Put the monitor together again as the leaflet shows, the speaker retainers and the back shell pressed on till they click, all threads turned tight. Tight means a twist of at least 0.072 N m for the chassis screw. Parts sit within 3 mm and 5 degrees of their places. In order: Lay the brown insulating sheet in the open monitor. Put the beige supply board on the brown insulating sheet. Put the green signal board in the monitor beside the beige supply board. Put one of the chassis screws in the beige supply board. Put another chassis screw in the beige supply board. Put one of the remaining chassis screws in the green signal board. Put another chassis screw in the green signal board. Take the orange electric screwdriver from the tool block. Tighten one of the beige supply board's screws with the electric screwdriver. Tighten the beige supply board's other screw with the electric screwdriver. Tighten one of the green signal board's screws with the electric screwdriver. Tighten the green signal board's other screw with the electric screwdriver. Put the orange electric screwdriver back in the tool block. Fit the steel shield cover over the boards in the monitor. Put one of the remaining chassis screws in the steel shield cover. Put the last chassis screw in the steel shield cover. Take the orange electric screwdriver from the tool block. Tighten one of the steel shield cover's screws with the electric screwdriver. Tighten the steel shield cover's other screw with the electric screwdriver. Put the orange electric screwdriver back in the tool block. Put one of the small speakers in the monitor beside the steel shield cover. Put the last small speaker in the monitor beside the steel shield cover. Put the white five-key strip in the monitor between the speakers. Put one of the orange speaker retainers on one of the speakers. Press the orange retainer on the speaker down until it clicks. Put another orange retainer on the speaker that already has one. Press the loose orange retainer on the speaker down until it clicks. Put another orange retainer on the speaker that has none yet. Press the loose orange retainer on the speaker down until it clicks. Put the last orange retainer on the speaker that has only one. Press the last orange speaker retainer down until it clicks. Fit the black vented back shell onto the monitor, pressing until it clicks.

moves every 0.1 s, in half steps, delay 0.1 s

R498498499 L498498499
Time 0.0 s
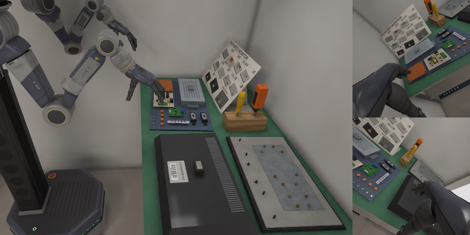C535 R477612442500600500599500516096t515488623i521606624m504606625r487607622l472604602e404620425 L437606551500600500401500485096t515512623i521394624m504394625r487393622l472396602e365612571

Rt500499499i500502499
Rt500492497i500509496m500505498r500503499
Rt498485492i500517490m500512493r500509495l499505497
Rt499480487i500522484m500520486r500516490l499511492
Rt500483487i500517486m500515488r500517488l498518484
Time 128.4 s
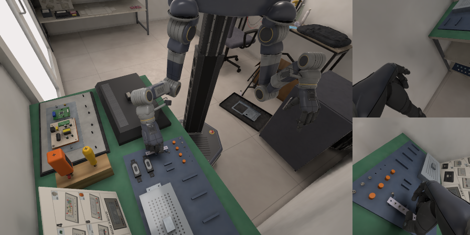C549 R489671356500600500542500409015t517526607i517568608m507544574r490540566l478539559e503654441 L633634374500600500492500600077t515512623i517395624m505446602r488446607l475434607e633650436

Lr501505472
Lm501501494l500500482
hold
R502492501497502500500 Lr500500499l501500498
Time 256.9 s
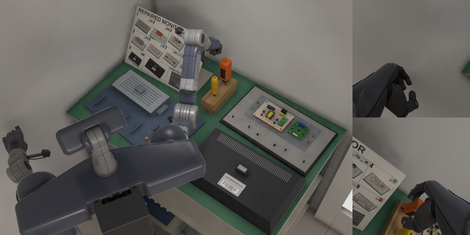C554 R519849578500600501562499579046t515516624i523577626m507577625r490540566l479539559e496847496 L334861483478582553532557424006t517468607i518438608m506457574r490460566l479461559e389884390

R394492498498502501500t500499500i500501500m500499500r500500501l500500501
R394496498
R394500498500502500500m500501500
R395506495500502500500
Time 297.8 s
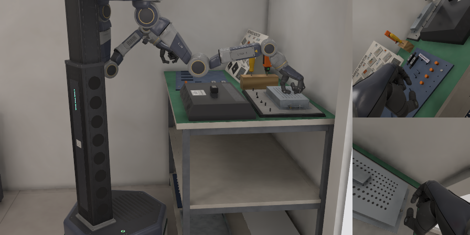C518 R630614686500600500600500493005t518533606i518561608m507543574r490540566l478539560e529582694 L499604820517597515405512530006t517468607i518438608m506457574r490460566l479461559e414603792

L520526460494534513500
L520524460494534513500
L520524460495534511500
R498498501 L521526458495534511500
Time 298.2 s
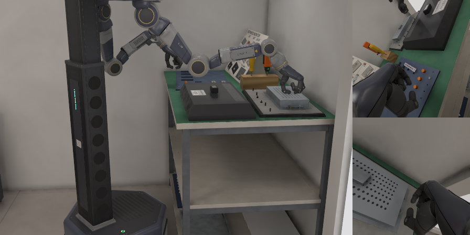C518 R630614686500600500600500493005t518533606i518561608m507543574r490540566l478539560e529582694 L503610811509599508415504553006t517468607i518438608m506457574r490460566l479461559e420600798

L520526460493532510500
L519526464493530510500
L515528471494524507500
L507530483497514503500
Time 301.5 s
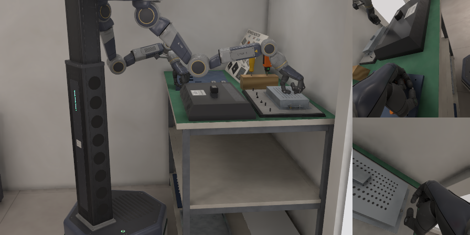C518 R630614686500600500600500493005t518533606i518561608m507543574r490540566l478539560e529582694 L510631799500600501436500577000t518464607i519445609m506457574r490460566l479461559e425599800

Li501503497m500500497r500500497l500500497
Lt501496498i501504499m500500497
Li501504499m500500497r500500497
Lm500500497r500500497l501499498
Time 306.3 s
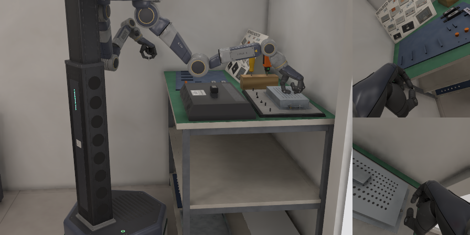C518 R630614686500600500600500493005t518533606i518561608m507543574r490540566l478539560e529582694 L464605870501600500405501470000t518464606i519445608m506455562r489458556l478458551e413597807

B500500493
B500499486
B500499478
B500498471
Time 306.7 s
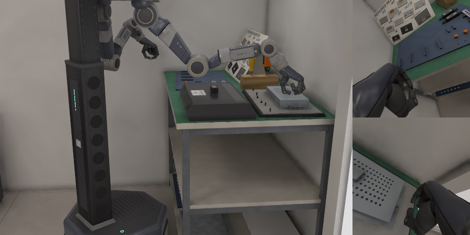C518 R629614680500600500599500490005t518533606i518561608m507543574r490540566l478539560e529582692 L469605868501600500404501472000t518464606i519445608m506455562r489458556l478458551e415597808

B500498464
B500498457
B500497450
B500497445
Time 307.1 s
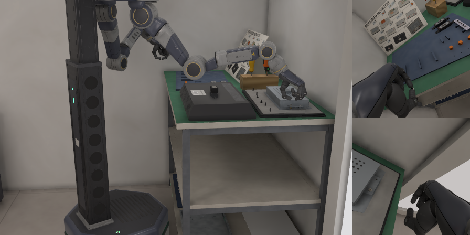C518 R623614656500600500598500478005t518533606i518561608m507543574r490540566l478539560e525582680 L486605862501600500401501484000t518464606i519445608m506455562r489458556l478458551e424597808

B500497440
B500496434
B500496429
B500496426
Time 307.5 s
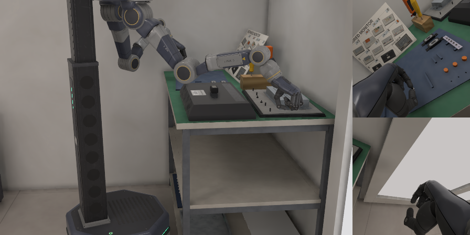C518 R608614619500600500592500460005t518533606i518561608m507543574r490540566l478539560e516582662 L512605847501600500400501503000t518464606i519445608m506455562r489458556l478458551e441597806

B499496423
B499496420
Lt499496499i501506497r500499500 B500496418
B500495417
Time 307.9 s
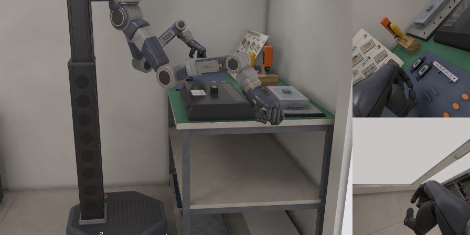C518 R578614577500600500580500440005t518533606i518561608m507543574r490540566l478539560e500582641 L539605822501600500404501526000t518464606i519445608m506455562r489457556l478458551e460597799

B500495417
B500495417
B500496417
Lt501494497 B499496419
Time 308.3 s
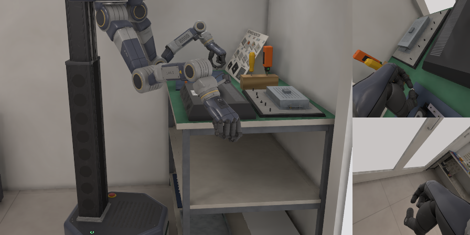C518 R538614542500600500562500422005t518533606i518561608m507543574r490540566l478539560e479582624 L562605788500600500413500550000t517465608i519447608m506455562r490457556l478458551e479597786

B499496421
B500496424
B500496428
B500496432
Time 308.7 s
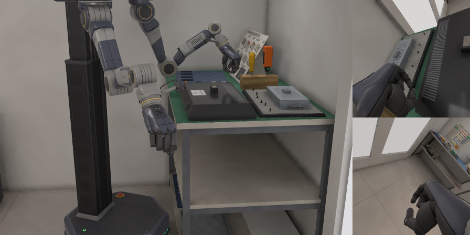C518 R493614520500600500542500409005t518533606i518561608m507543574r490540566l478539560e454582613 L574605753501600500427501569000t517465608i519447608m506455562r490457556l478458551e494597770

L499500502 B500496437
B500497442
B500497448
B500498454
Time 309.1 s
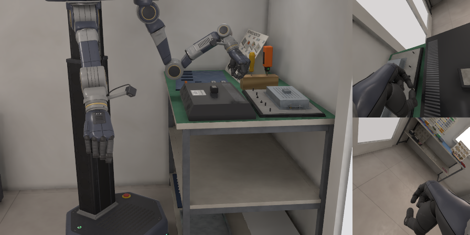C518 R455614509500600500524500403005t518533606i518561608m507543574r490540566l478539560e433582608 L578605724500600500442500581000t517465608i519447608m506455562r490457556l478458551e502597755

Li501503498 B500498460
B500498467
B500498474
B500499482
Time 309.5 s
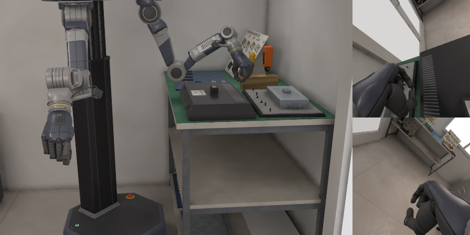C518 R431614507500600500513500401005t518533606i518561608m507543574r490540566l478539560e419582607 L577605706500600500451501587000t517465607i519446607m506455562r490457556l478458551e506597745

B500500489
hold
hold
hold
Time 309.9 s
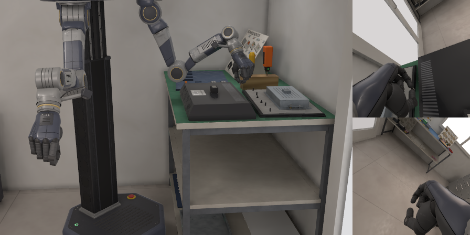C518 R425614507500600500510500401005t518533606i518561608m507543574r490540566l478539560e415582608 L577605702500600500454501589000t517465607i519446608m506455562r490457556l478458551e507597742

hold
hold
L509498511500494500500
L522500525500486500500t501494496
L539500543500478500500
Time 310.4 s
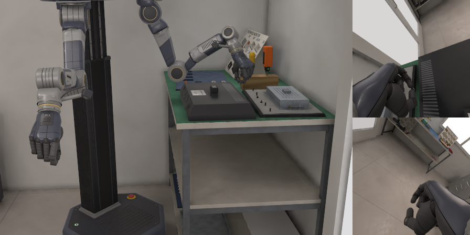C518 R425614507500600500510500401005t518533606i518561608m507543574r490540566l478539560e415582608 L578605703500600500452501588000t517465607i519446608m506455562r490457556l478458551e507597742

L553498555500470500500
L563498562500466500500
L566500565500464500500
L566500567500462500500
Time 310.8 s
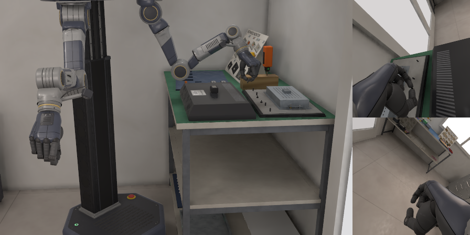C518 R425614507500600500510500401005t518533606i518561608m507543574r490540566l478539560e415582608 L589605713500600500435500576000t518464607i519446608m506455562r490457556l478458551e511595743

L566498567501460498500
L568498568501462498500
L566500567500462500500
L566500567500462500500
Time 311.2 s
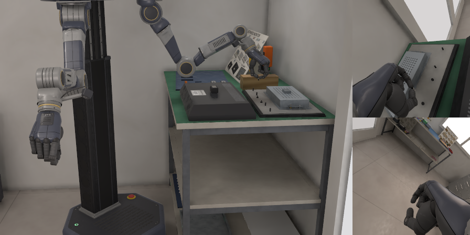C518 R425614507500600500510500401005t518533606i518561608m507543574r490540566l478539560e415582608 L604605728500600500416500554000t518464606i519445608m506455562r490457556l478458551e517592745

L566502567501462498500
L566506565501462498500
L566508565501462498500
L566512565502462499500
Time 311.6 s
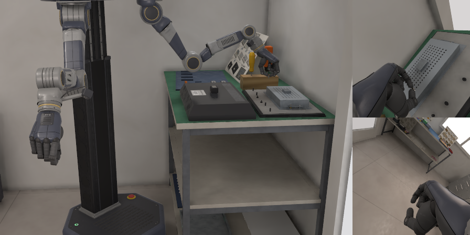C518 R425614507500600500510500401005t518533606i518561608m507543574r490540566l478539560e415582608 L618606742500600499404500528000t518464606i519445608m506455562r490457556l478458551e525586747

L564516565502462499500
L561518562501462498500
L555518556501466498500
L537522538501478498500
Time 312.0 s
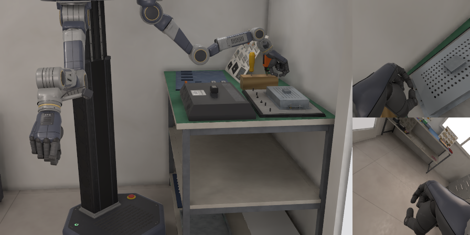C518 R425614507500600500510500401005t518533606i518561608m507543574r490540566l478539560e415582608 L633609756499600499400499500000t518464606i519445608m506455562r490457556l478458551e533578749

L517524520501488498500
L504516507
L499504502
hold
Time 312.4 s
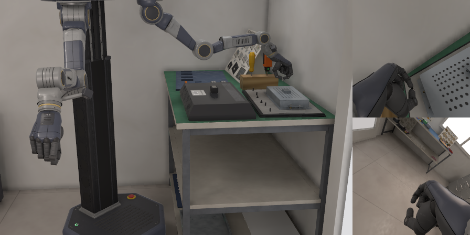C518 R425614507500600500510500401005t518533606i518561608m507543574r490540566l478539560e415582608 L638614761500600499401500489000t518464606i519445608m506455562r490457556l478458551e536573750

L498500499
hold
hold
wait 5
L497512495
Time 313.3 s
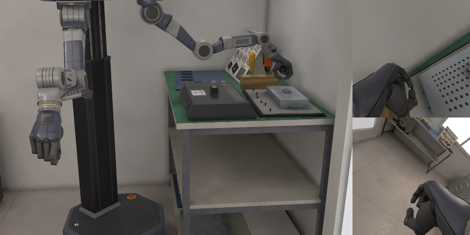C518 R425614507500600500510500401005t518533606i518561608m507543574r490540566l478539560e415582608 L638614761500600500401500489000t518464606i519445608m506455562r490457556l478458551e536573750

L498528491502500501500
L498540491
L499540496
L496532499
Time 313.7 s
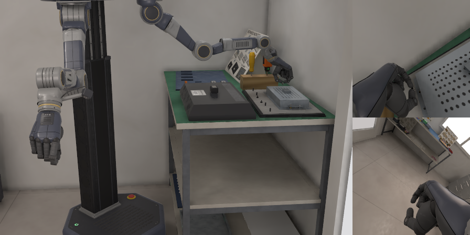C518 R425614507500600500510500401005t518533606i518561608m507543574r490540566l478539560e415582608 L639620760500600501401500489000t518464606i519445608m506455562r490457556l478458551e536574749

L498518501t501495498i500505497
L498510501
L498508501
hold
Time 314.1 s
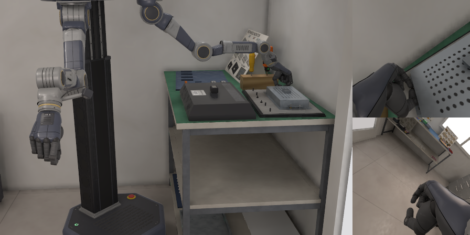C518 R425614507500600500510500401005t518533606i518561608m507543574r490540566l478539560e415582608 L638625760500600501401500489000t518464607i519445608m506455562r490457556l478458551e535575749

hold
hold
hold
L498500501
L498504501
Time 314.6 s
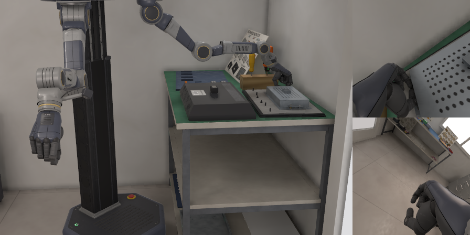C518 R425614507500600500510500401005t518533606i518561608m507543574r490540566l478539560e415582608 L638626760500600501401500489000t518464607i519445608m506455562r490457556l478458551e535575749

hold
Lt501496498i501505498
Li501504498m500500501
Lt501497499i501503499m500501502r500501502l501501501
Lm500501504r500501503l501501502
Lr500501503l501501503
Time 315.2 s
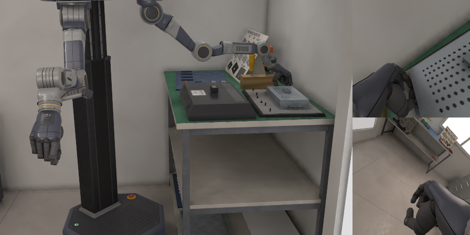C518 R425614507500600500510500401005t518533606i518561608m507543574r490540566l478539560e415582608 L638626760500600501401500489000t518464607i519445608m506455563r490457556l478459551e535575749

Lt500498499i500502499l500500501
Lt500499500i500501500m500500499r500500499l500500499
Lt500501500i500499500m500500498
Lt500503500i500498500
Lt500504501i499496500
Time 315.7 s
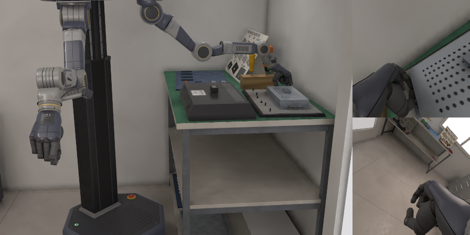C518 R425614507500600500510500401005t518533606i518561608m507543574r490540566l478539560e415582608 L638626760500600500401500489000t518464607i519445609m506456565r490458558l478459553e535575749

Lt500503500i499494500m500500502r500500501l500500501
Lm500500506r500501504l500501504
Lt500500499m500500506l500501503
L498496501m500500506r500500504
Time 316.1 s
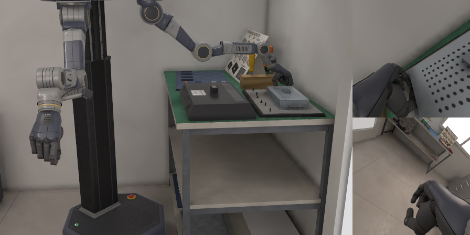C518 R425614507500600500510500401005t518533606i518561608m507543574r490540566l478539560e415582608 L638626760500600501401500489005t518468607i518440608m506456567r490458559l478460554e535575749

L498484501i500500499m500500504r500500503l501500502
L498468499m500500503
L500448500r500500502
L499438502r500500502l500500502
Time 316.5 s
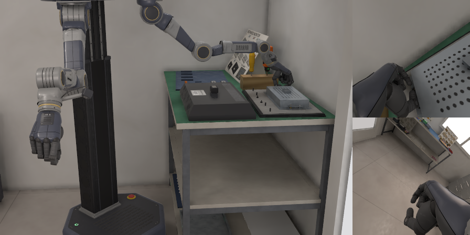C518 R425614507500600500510500401005t518533606i518561608m507543574r490540566l478539560e415582608 L638623760500600501401500489005t518467607i518439608m507456573r490459564l479461557e535575749

L498444501
L498460501m500500501r500501501l500500502
L498478501r500501501
hold
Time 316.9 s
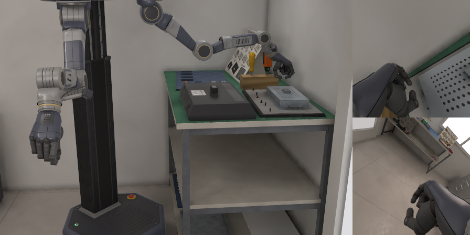C518 R425614507500600500510500401005t518533606i518561608m507543574r490540566l478539560e415582608 L638612760500600501401500489005t518467607i518439608m507456574r490459566l478461559e536573749

hold
hold
Lt499500501i499499502
Lt500507508i499490511m499499510
Lt500520516i500475517m498487533
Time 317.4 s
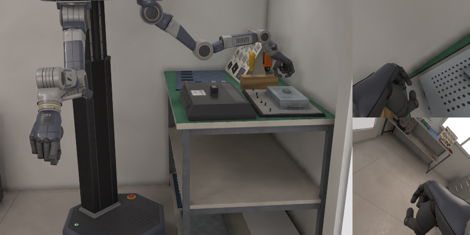C518 R425614507500600500510500401005t518533606i518561608m507543574r490540566l478539560e415582608 L638611760500600501401500489006t518468607i518438609m507456575r490460566l478461559e536573749

Lt499537516i503463514m497460547
Lt500536508i504467505m501439538
Lt498524501i506481499m502451518
Lt498511498m502473502
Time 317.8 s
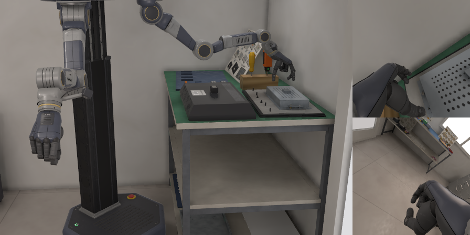C518 R425614507500600500510500401005t518533606i518561608m507543574r490540566l478539560e415582608 L638611760500600501401500489087t517505624i520398625m505410625r490460566l478461559e536573749

Lm501492499
Li501499500m500497500
hold
L499496502t500492501i500506501m500504500
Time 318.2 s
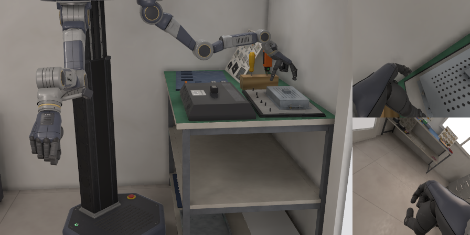C518 R425614507500600500510500401005t518533606i518561608m507543574r490540566l478539560e415582608 L638611760500600501401500489096t515512623i524394624m506394625r490460566l478461559e536573749

L499484504t500483501i500512501m500512500
L495468509t500484501i500514501m500512500
L493442517t499492500i500512500m500512500
L491416522t499495500i500505500m500506500
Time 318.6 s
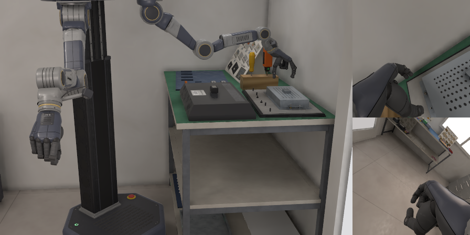C518 R425614507500600500510500401005t518533606i518561608m507543574r490540566l478539560e415582608 L638607761500600501401500489075t516496624i524407625m506405625r490460566l478461559e537573750

L491400524i500504500m500505500
L490398528t500496500i500501500m500501500
L489396530500502500500t501493500i500503500m500502500r500500499l501500499e522454525
L488396534t500499500i500501500m500501500r500500499l501500500
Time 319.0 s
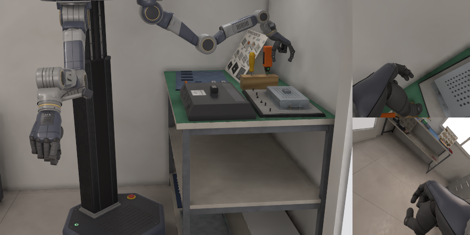C518 R425614507500600500510500401005t518533606i518561608m507543574r490540566l478539560e415582608 L636586766500600501401500489066t515492624i524412625m506411625r490460566l478461559e540567752

L485404545t500502500i500501500m500503500r500500499
L481416559498502501500r500500501l500500501
L474446580t500502500
L470476595
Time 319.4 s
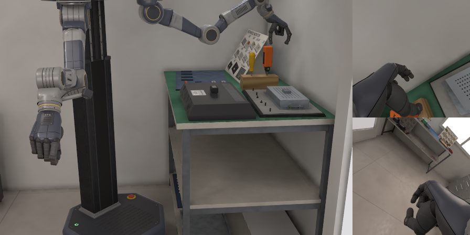C518 R425614507500600500510500401005t518533606i518561608m507543574r490540566l478539560e415581608 L633566777500600500400500490064t515492624i524413625m506413625r490460566l479461560e544556759

L467496599500502500500
L469502591
L480514561
L490522528
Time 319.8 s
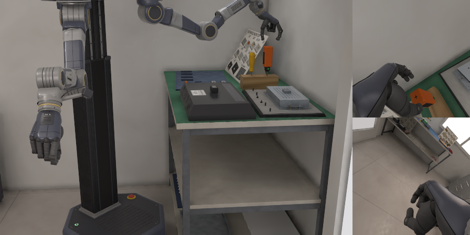C518 R425614507500600500510500401005t518533606i518561608m507543574r490540566l478539560e415581608 L627566797500600500400500491064t515493624i524413625m506414625r490460567l479461560e542553768

L495518509
hold
hold
hold
L497510503499500498500
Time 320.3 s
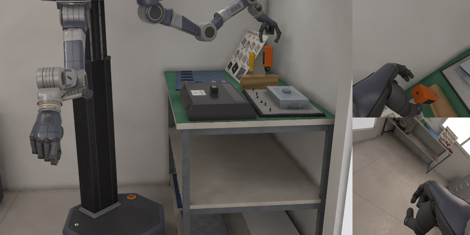C518 R425614507500600500510500401005t518533606i518561608m507543574r490540566l478539560e415581608 L627569799500600500400500491064t515493624i524413625m506414625r490460567l479461560e540555770

L496524505499500496500
L496540505499502496500
L497552503
L497558503
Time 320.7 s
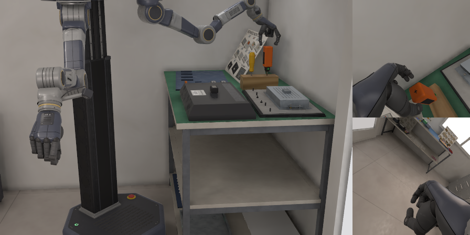C518 R425614507500600500510500401005t518533606i518561608m507543574r490540566l478539560e415581608 L626574800502600499400502492064t515493624i524413625m506414625r490460567l479461560e539558770

L498554501
L498544501
L498530499
L498514499
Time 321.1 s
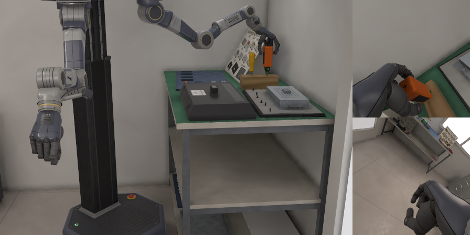C518 R425614507500600500510500401005t518533606i518561608m507543574r490540566l478539560e415581608 L626586800502600499400502492064t515493624i524413625m506414625r490460567l479461560e536564768

hold
hold
L498498501t500495500i500504500m500504500
Li500505500m500505500
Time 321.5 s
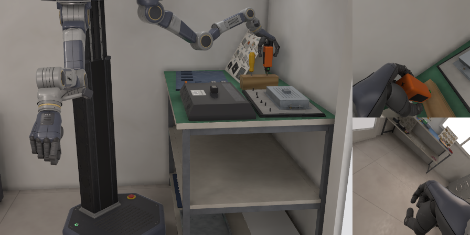C518 R425614507500600500510500401005t518533606i518561608m507543574r490540566l478539560e415581608 L626588800502600499400502492064t515493624i524413625m506414625r490460567l479461560e536565768

Lt500495500i500505500m500505500
Lt500495500i500505500m500505500
Lt500496500i500505500m500505500
Lt500496500i500505500m500505500
